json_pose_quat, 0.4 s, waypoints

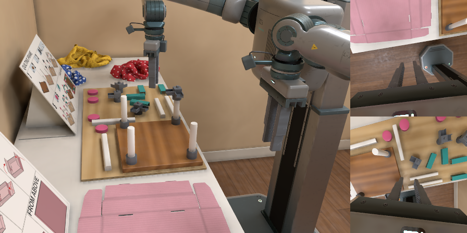R 501 -113 162, 0 0 -100, -36 -93 0, 38. L 313 449 221, 0 0 -100, -2 -100 0, 31. Base. Camera 714 1100 640, -21 -87 -45, -97 22 4
{"right": {"position": [0.501, -0.113, 0.162], "rotation": [0.001, -0.983, 0.183, 0.002], "gripper": 0.038}, "left": {"position": [0.313, 0.449, 0.221], "rotation": [0.000, 1.000, -0.010, 0.001], "gripper": 0.031}, "base": [0.000, 0.000, 0.000]}

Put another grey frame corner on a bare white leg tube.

{"right": {"position": [0.552, -0.172, 0.082], "rotation": [0.002, -0.951, 0.308, 0.000]}}
